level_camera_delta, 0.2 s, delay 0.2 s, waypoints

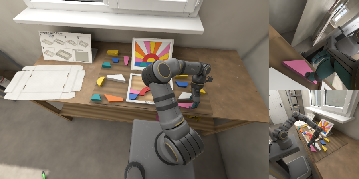R 343 626 276, 0 100 0, -13 0 -99, 39, tips 12 14 104, 18 66 105, 3 65 105. Base. Camera 691, 0 86 51, 100 0 0

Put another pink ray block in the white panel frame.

R502506500500501500499t500501500i500500500m500500500 B500500500
